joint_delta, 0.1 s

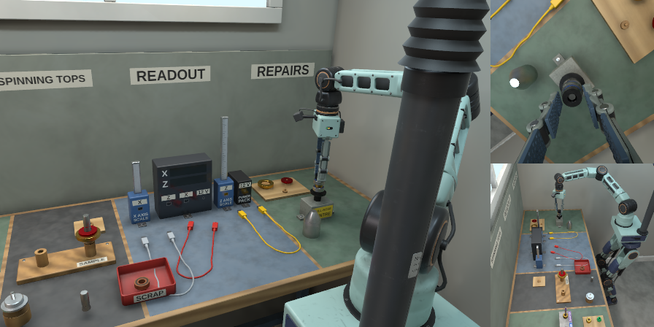R joints 63 63 79 82 118 -84 -52, 552 -218 153, 0 0 -100, 92 -40 0, 37. Torso joints 403. Base. Camera -348 456 621, 84 -39 -38, -41 -91 3

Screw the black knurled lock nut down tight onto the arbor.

R506525532505468479235500 B500500500
